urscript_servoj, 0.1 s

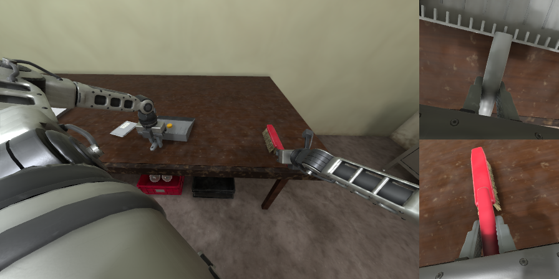R joints 77 8 -108 66 -135 27 -127, 609 69 55, 59 45 -67, 61 -79 1, 22. L joints 7 95 -39 92 95 -58 30, 309 547 38, 0 0 -100, 52 -85 0, 22. Torso joints 408. Camera 104 53 507, 56 47 -68, 64 -77 0
servoj([1.3410, 0.1422, -1.8790, 1.1473, -2.3553, 0.4730, -2.2201]) # right
rq_move(204) # right
servoj([0.1306, 1.6584, -0.6872, 1.5990, 1.6588, -1.0123, 0.5181]) # left
rq_move(204) # left
set_torso([0.408])

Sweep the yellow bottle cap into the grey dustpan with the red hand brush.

servoj([1.3379, 0.1453, -1.8747, 1.1508, -2.3692, 0.4723, -2.2123]) # right
rq_move(255) # right
servoj([0.1258, 1.6717, -0.6970, 1.6147, 1.6533, -0.9847, 0.5333]) # left
rq_move(255) # left
